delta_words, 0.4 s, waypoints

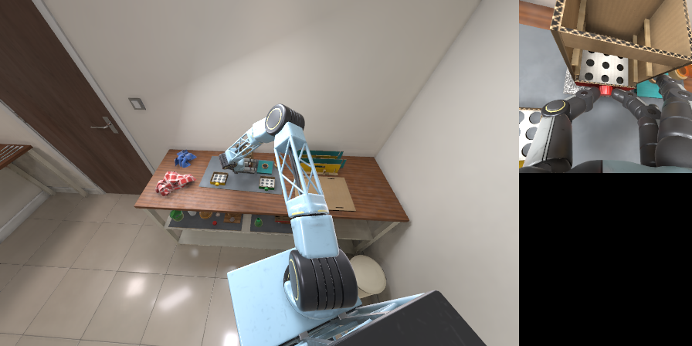R -127 910 887, 22 77 59, 97 -21 -10, 18, tips 0 -21 176, 30 94 177, 0 20 178, -30 94 177. Camera 1780, 0 74 67, 100 0 0

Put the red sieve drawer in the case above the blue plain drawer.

R right 1 away 12 tipaway 0 open 3t500498500i500500500m500501500r500499500
